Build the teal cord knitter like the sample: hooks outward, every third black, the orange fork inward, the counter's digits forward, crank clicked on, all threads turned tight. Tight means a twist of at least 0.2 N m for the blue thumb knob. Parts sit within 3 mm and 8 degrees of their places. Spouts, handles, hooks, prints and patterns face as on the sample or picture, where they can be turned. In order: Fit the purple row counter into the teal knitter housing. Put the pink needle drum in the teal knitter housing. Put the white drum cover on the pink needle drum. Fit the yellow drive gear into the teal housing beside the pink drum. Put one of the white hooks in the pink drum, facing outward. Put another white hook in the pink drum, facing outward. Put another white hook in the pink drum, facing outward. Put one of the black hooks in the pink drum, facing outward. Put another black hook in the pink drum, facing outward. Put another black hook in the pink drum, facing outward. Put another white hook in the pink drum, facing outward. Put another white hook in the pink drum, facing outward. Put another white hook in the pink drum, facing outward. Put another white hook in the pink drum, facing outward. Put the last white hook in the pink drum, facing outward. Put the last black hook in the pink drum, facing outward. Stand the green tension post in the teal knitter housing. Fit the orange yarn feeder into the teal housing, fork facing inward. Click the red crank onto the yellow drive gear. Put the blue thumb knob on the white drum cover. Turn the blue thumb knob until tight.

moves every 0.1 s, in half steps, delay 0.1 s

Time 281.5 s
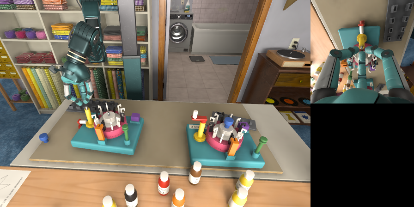C536 R430592386500600500568500573008t500483653i515508652m497502652e429570453

R500500500t500506499i496498500
Rt500505500i496498500
Rt500505500i496498500
R500504500t500505500i495497500
R500510498498502500500t500507499i495497500
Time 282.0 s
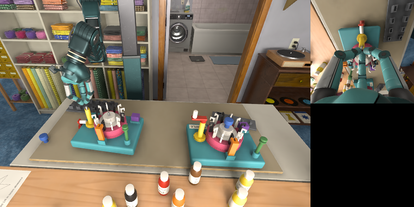C536 R430592386500600500568500573002t500489653i510506653m496502653e429570453

R500516498t500506499i494497499
R500516500500500500500t500506497i494496496m506497497
R500516502t500506497i493496496
R500514500t500506497
R500510500
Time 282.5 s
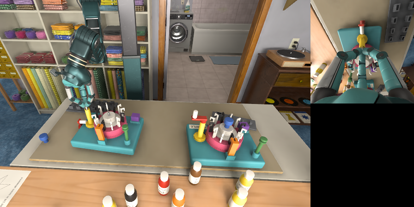C536 R430595385500600500569500573000t500492654i508504653m495503653e429571454

hold
Rt500509496i491495495m511494495
hold
hold
R500496500
R500488500
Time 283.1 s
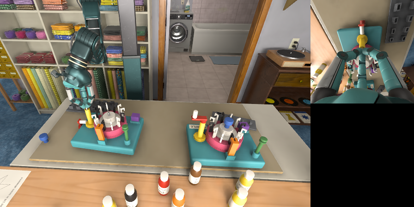C536 R430596385500600500569500573000t500492654i507504653m495503654e428571454

R500482500t500508496i492495495m508495494
R500480500t500509496i491495495m509495494
R500480500t500510495i490494494m510494493
R500482500t500511494i487493492m513493492
R500488500t500512494i487492492m513492491
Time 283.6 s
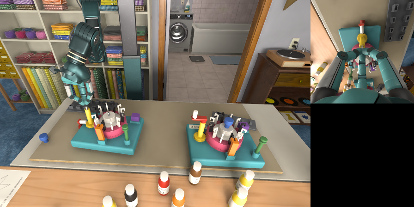C536 R430592385500600500569500573000t500492654i507504653m495503653e429570453

Rt500513493i485492491m515491490
Rt500512493i486492491m514492490
Rt500505497i495497497m505497497
Rt500504497
Ri496497497m505497497
R500498500
R500486500500498500500t500501498i499499498m501500498
R500472502500496500500t500490499i508505499m491505499
